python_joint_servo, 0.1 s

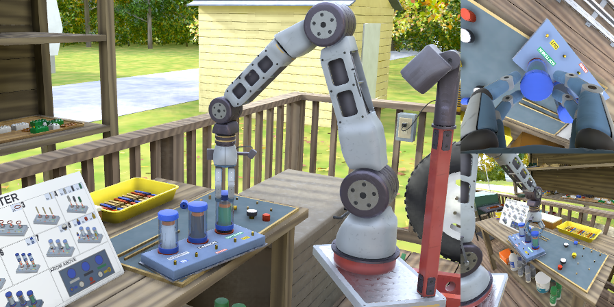R joints 39 12 123 0 45 -119, 637 -267 161, 0 0 -100, 18 98 0, 52, tips 19 -34 146, 18 34 146, -18 34 147, -18 -34 146. Torso joints 319. Base. Camera 914 1265 670, -18 -95 -24, -98 18 1
arm.servo_j([0.684, 0.212, 2.147, 0.001, 0.781, -2.072])
arm.gripper.move(0.052)
arm.move_thumb(0.019, -0.034, 0.146)
arm.move_index(0.018, 0.034, 0.146)
arm.move_middle(-0.018, 0.034, 0.147)
arm.move_ring(-0.018, -0.034, 0.146)
torso.move(0.319)
base.move(0.000, 0.000, 0.000)

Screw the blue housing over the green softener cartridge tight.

arm.servo_j([0.683, 0.210, 2.149, -0.002, 0.778, -2.554])
arm.move_thumb(0.019, -0.034, 0.147)
arm.move_middle(-0.018, 0.033, 0.147)
